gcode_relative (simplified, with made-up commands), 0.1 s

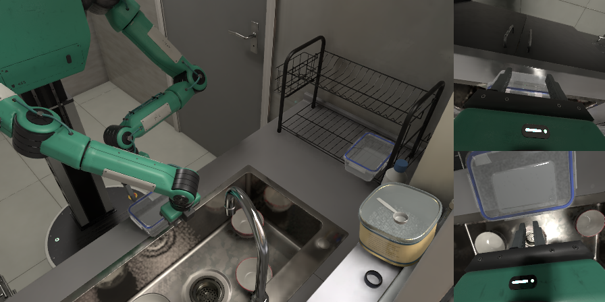R 617 103 61, -29 -3 -96, -9 100 0, 16. L 441 88 50, 31 4 -95, -9 100 1, 74. Camera 1232 -196 963, -57 46 -68, 64 76 -2

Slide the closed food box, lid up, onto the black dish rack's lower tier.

T1 G91 G1 X3.0 Y-9.2 Z14.6 A0.0 B0.0 C0.0 S56.0
T2 G91 G1 X-1.0 Y-0.2 Z0.9 A0.2 B-3.5 C0.0 S103.7
